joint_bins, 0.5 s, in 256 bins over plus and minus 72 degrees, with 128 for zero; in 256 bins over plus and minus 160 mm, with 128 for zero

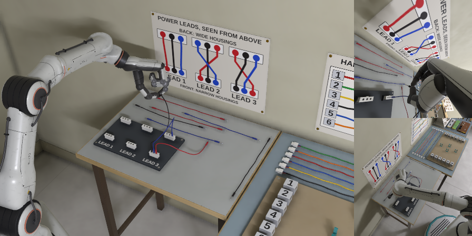R joints -30 25 82 -76 75 32, 709 162 969, 2 -50 -87, 98 -17 11, 0, tips 24 56 155, 27 75 157, 9 64 89, -14 61 80, -31 60 72. Torso joints 380. Base. Camera -66 -1007 2030, 45 62 -64, 78 -62 -6

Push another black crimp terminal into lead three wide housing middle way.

122 138 141 89 138 115 0 128 128 128 128 128 128 128 128 128 128 128 128 128 128 128 128 128 128 128
